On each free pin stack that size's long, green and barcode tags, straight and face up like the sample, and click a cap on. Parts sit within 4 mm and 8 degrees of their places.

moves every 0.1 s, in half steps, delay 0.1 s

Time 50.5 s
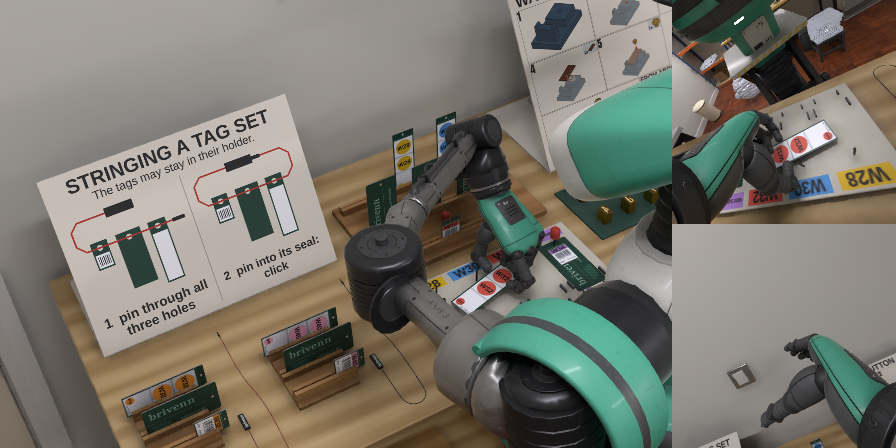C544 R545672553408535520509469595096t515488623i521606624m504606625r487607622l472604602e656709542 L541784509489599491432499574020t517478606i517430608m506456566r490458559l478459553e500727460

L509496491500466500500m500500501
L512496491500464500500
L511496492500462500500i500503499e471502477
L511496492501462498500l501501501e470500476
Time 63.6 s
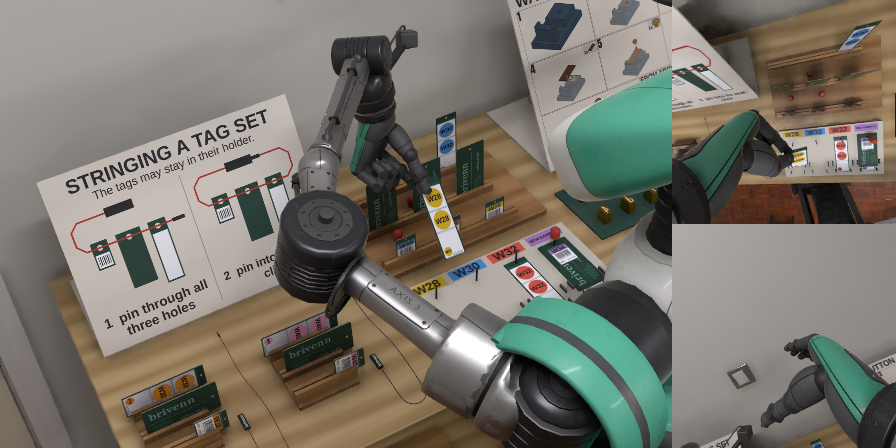C544 R545672553408535520509469595096t515488623i521606624m504606625r487607622l472604602e656709542 L513748514564565459556424467000t515461624i517450625m506455565r490458557l478459552e481700441

L509586439481494494500
L507572451484496496500
L505554462488496498500
L505530480
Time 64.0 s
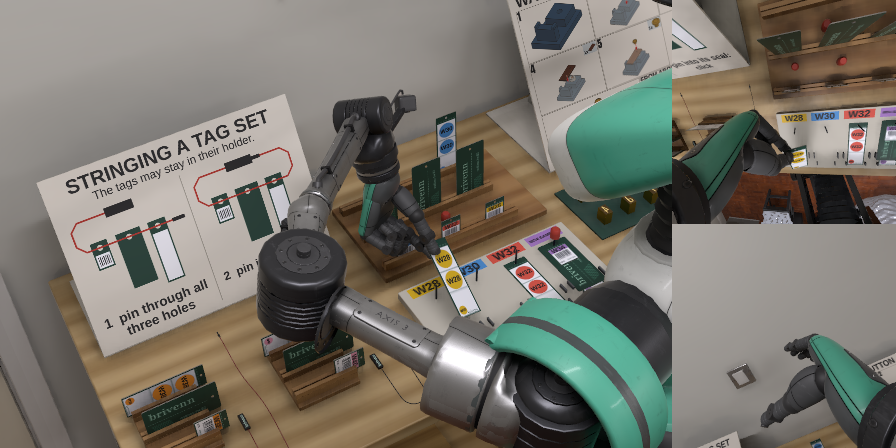C544 R545672553408535520509469595096t515488623i521606624m504606625r487607622l472604602e656709542 L515764503568557453554418480000t515460624i517449625m506455565r490458557l478459552e477708436

L501512494498500499500
hold
hold
L498508499
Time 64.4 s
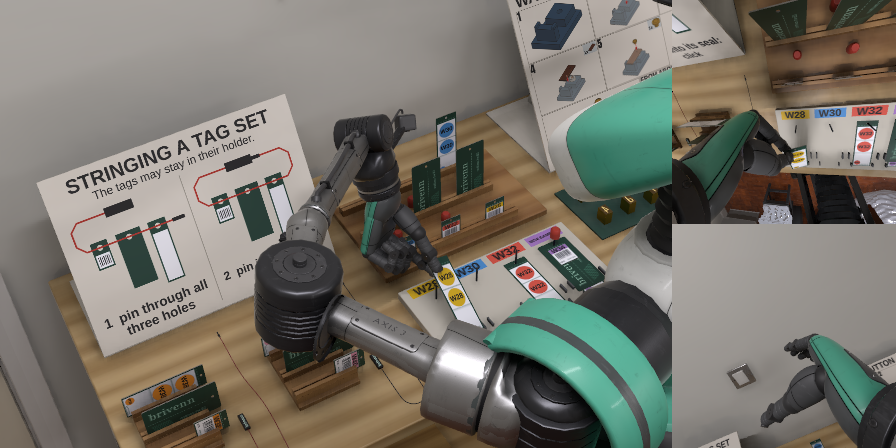C544 R545672554408535520509469595096t515488623i521606624m504606625r487607622l472604602e656709542 L515767501569555453554418481000t515460624i517449625m506455565r490458557l478459552e477709436

L497518498e500500500
L497524498
L498524499
L501528498
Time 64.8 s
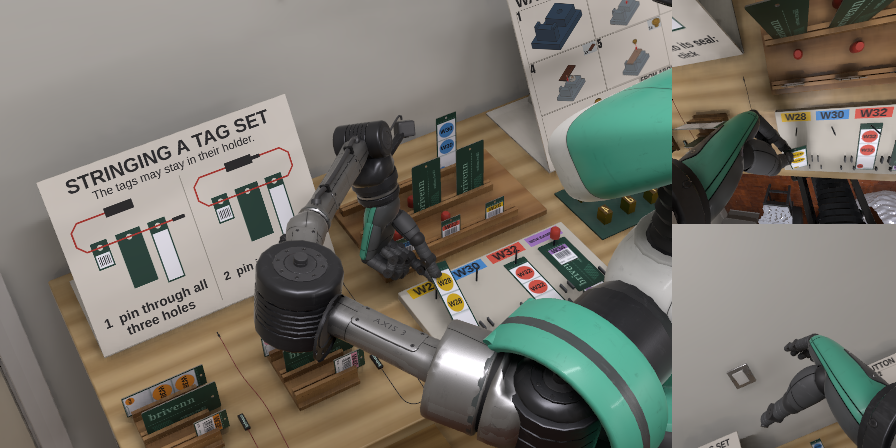C544 R545672553408535520509469595096t515488623i521606624m504606625r487607622l472604602e656709542 L515770501569555453554418481000t515460624i517449625m506455565r490458557l478459552e477710436

L500528500
L500526500
L500524500
L500518500
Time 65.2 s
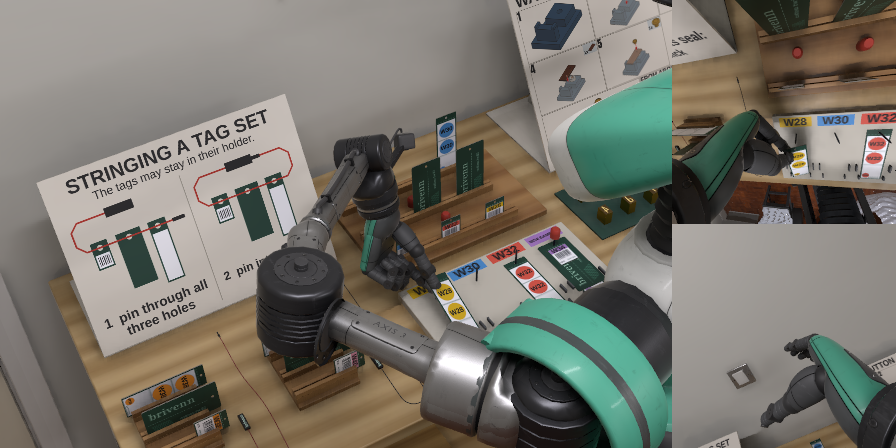C544 R545672554408535520509469595096t515488623i521606624m504606625r487607622l472604602e656709542 L515776501569555453553418482000t515460625i517449625m506455565r490458557l478459552e477713437

L501514498
L501512498
L501512498
L500508500
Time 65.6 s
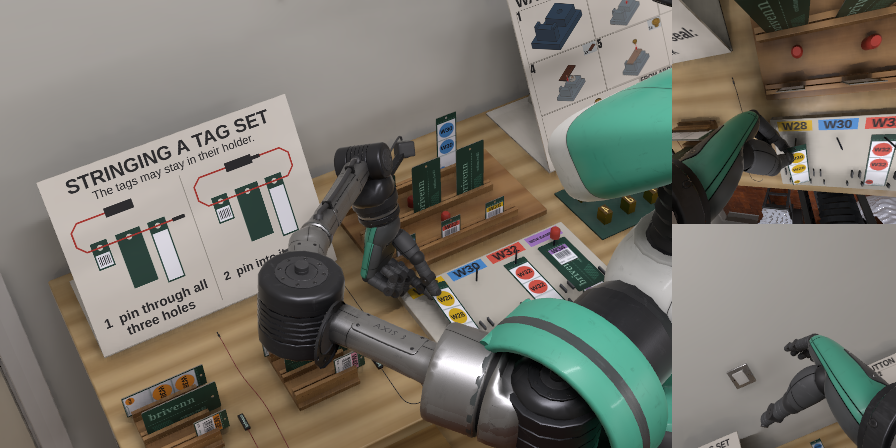C544 R545672554408535520509469595096t515488623i521606624m504606625r487607622l472604602e656709542 L515779501569555453553417482000t515461625i517449626m506455565r490458557l478459552e477714437

hold
hold
L501500498
Lt502492498i501505499
